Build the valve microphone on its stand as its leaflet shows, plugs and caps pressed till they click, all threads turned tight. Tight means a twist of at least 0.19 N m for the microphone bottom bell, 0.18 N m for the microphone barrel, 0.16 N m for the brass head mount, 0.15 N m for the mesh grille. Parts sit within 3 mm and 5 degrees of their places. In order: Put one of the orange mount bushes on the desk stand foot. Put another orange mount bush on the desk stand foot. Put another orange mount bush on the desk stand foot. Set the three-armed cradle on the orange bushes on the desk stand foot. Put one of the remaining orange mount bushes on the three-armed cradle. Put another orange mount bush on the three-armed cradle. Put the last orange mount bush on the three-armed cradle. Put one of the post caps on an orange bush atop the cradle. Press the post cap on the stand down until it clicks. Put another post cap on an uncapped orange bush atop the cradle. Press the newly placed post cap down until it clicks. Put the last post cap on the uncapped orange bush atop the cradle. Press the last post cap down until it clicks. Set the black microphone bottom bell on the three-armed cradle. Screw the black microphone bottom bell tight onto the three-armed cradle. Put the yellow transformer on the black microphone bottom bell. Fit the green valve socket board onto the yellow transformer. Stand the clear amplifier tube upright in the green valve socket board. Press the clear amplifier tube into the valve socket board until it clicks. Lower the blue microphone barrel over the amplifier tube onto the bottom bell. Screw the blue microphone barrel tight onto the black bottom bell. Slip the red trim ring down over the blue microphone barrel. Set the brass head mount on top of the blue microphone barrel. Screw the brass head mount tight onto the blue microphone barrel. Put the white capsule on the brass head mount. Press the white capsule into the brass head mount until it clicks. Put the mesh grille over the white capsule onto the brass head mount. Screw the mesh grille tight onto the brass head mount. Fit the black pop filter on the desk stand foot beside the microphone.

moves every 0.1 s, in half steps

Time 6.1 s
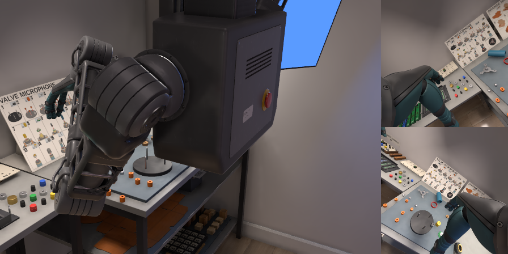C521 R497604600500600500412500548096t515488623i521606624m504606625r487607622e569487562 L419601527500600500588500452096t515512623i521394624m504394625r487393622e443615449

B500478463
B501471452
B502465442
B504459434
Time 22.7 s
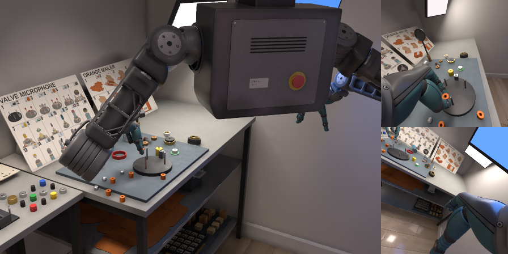C521 R623642632500600500427500568096t515488623i521606624m504606625r487607622e673588533 L459655598534594503510500400005t515469624i516442626m506456565r490458556e440610482

L513502603500470500500
L511508584502474501500m500499499r500499500
L506512561502482501500
L503512530500490500500
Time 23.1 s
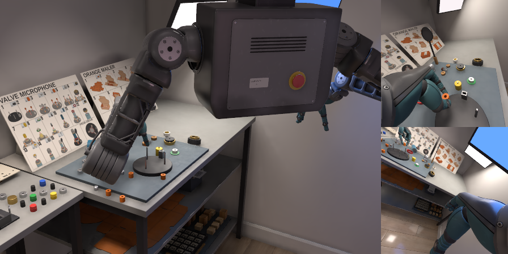C521 R623641632500600500427500568096t515488623i521606624m504606625r487607622e673588533 L461656616533594509527500404006t515469624i516442626m506455563r490457556e448620497

L501504513
hold
hold
hold
L500506500503500500500
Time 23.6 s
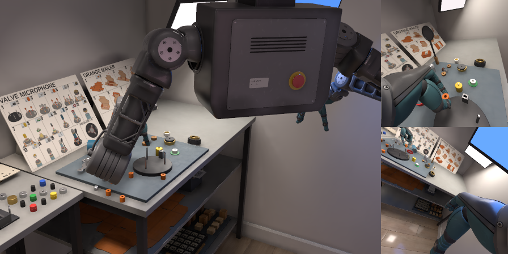C521 R623641632500600500427500568096t515488623i521606624m504606625r487607622e673588533 L461657617533594510529500404006t515469624i516442626m506455563r490457556e449621499

L499512502506500499500
L499516502506500499500
L500516500504500498500
L500522500
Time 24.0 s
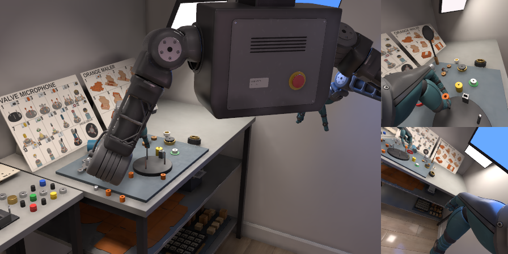C521 R623641632500600500427500568096t515488623i521606624m504606625r487607622e673588533 L461660618534593513529503404006t515469624i516442626m506455563r490457556e450622497

L500534500
L500546500
L501552498
L500544500
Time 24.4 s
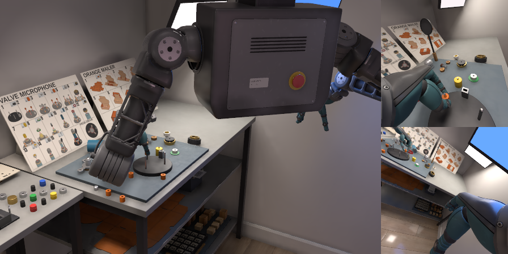C521 R623641632500600500427500568096t515488623i521606624m504606625r487607622e673588533 L461668618534593513529503404006t515469624i516442626m506455563r490457556e451622497

L500532500
L500516500
L501506498
hold
